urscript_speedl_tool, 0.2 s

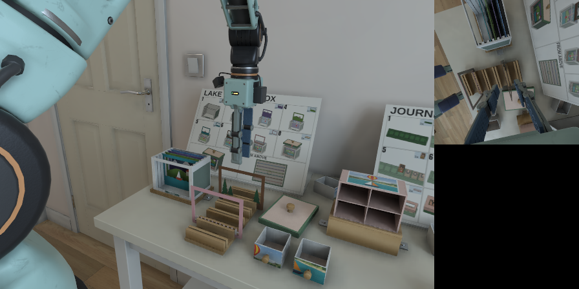R 64 242 644, 1 100 -1, 48 0 87, 42. Base. Camera 400, 0 33 95, 100 -1 0

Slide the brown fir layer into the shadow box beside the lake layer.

speedl(in_tool([0.002, 0.004, 0.066, 0.00, 0.00, 0.00]), a=5)
rq_move(192)
set_base([0.000, 0.000, 0.00])
